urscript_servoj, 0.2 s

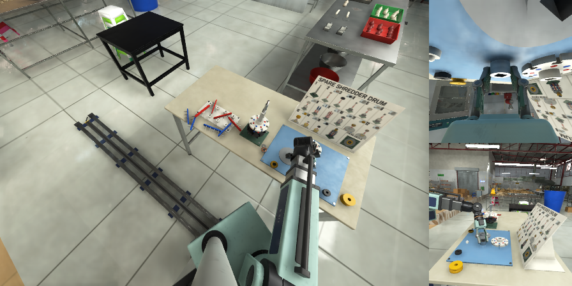R joints -32 80 42 42 -38 -70 81, 616 190 25, 48 -39 -79, 63 78 -1, 39. Torso joints 668. Base. Camera -10 226 783, 26 42 -87, 85 -53 0
servoj([-0.5499, 1.3926, 0.042, 0.042, -0.6709, -1.2267, 1.4108])
rq_move(151)
set_torso([0.668])
set_base([0.000, 0.000, 0.0000])

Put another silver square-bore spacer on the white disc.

servoj([-0.5569, 1.4378, 0.041, 0.041, -0.6628, -1.2664, 1.3872])
rq_move(251)
set_base([0.000, 0.000, 0.0001])
